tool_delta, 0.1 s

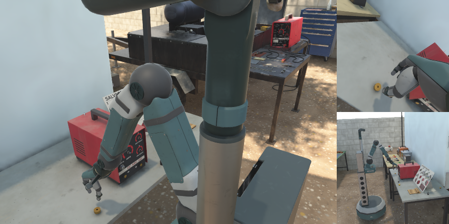R -298 719 734, -1 100 -3, -76 1 64, 26, tips 15 18 124, 15 75 125, 6 44 75. Base. Camera 816, -1 46 89, 100 2 0

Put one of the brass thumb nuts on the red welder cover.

R499500516499497496499t500500500i500500500m500500500 B500500500
